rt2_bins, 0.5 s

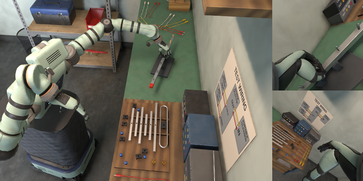R 483 -264 455, 0 0 -100, 100 0 0, 81, tips 13 -10 103, 18 89 104, 3 90 105. L 655 559 95, 2 1 -100, -100 5 -2, 23, tips 12 -22 104, 17 -57 105, 3 -57 105. Base. Camera 842 -646 1134, -20 62 -76, 95 30 -1

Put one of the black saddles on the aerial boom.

0 128 128 128 128 128 128 0 128 128 128 128 128 128 128 128 128 128 128 128 128 128 128 174 127 146 134 128 115 132 128 121 130 128 128 128
